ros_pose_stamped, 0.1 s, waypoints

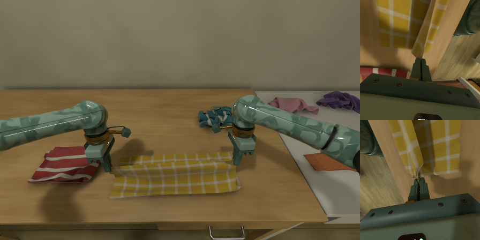R 438 -205 896, -28 -1 -96, 96 4 -28, 3. L 411 254 896, -28 -2 -96, -96 -6 28, 2. Base. Head 0 45. Camera 137 0 1409, 71 0 -71, 0 -100 0
right_pose: {position: {x: 0.4383, y: -0.2048, z: 0.8962}, orientation: {x: -0.685, y: -0.715, z: 0.103, w: 0.098}}
right_gripper: {position: 0.0033}
left_pose: {position: {x: 0.4109, y: 0.2542, z: 0.8961}, orientation: {x: 0.720, y: -0.679, z: -0.098, w: 0.103}}
left_gripper: {position: 0.0019}
base: {forward: 0.0000, left: 0.0000, turn_left: 0.000}
head: {pan: 0.000, tilt: 0.784}

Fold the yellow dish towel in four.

right_pose: {position: {x: 0.4504, y: -0.2047, z: 0.8835}, orientation: {x: -0.684, y: -0.714, z: 0.108, w: 0.103}}
right_gripper: {position: 0.0061}
left_pose: {position: {x: 0.4238, y: 0.2537, z: 0.8844}, orientation: {x: 0.720, y: -0.681, z: -0.089, w: 0.095}}
left_gripper: {position: 0.0027}
base: {forward: 0.0000, left: 0.0002, turn_left: 0.000}
head: {pan: -0.016, tilt: 0.790}
